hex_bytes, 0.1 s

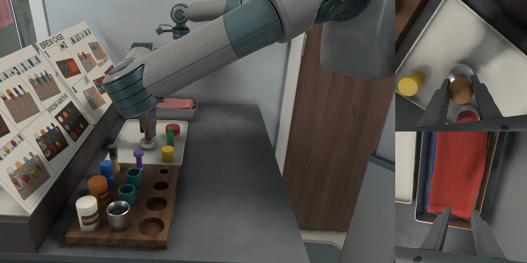R -62 428 1314, 0 100 0, 3 0 100, 39. L -160 504 979, 0 100 0, -69 0 73, 38. Base. Camera 571, 1 46 89, 100 -1 0

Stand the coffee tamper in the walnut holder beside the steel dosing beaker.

800800800800800800B2E82579475A800800800FF1800800800
